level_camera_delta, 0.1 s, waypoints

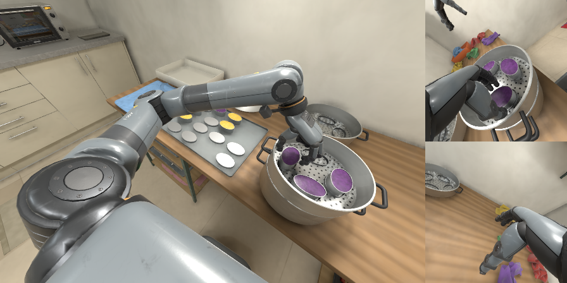R 556 191 9, 0 100 0, 82 -1 58, 96, tips 17 -13 122, 29 106 123, 6 107 125, -18 107 121. L 241 348 254, 0 100 0, -79 0 61, 53, tips 17 -12 124, 27 -82 125, 6 -82 125, -13 -40 63. Base. Camera 501, 0 76 66, 100 0 0

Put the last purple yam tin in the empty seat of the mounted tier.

R500500500500500500500 L493454514500487500522t500514500i501487500m500487500r500500501 B500500500
